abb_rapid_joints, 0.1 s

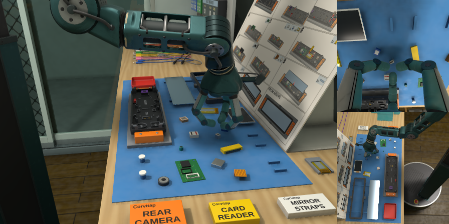R joints -23 17 67 38 -70 107, 442 220 35, 0 0 -100, -5 -100 0, 16, tips 0 -17 137, 14 8 137, -14 8 137. Torso joints 811. Base. Camera 594 -423 370, -37 83 -41, 92 40 -2
MoveAbsJ [-22.6,16.8,67.5,38.2,-69.6,106.6], vmax, fine, tool0;
g_MoveTo 16.5;
Set_thumb [0.0,-16.6,136.6];
Set_index [14.1,8.2,136.6];
Set_middle [-14.5,8.4,136.6];
Set_torso [811.4];
Set_base [0.0,0.0,0.0];

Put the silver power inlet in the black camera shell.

MoveAbsJ [-22.7,17.3,63.7,38.9,-66.5,104.5], vmax, fine, tool0;
g_MoveTo 16.3;
Set_thumb [0.0,-17.0,136.7];
Set_index [14.5,8.6,136.5];
Set_middle [-14.8,9.0,136.1];
Set_base [-0.1,0.0,0.0];
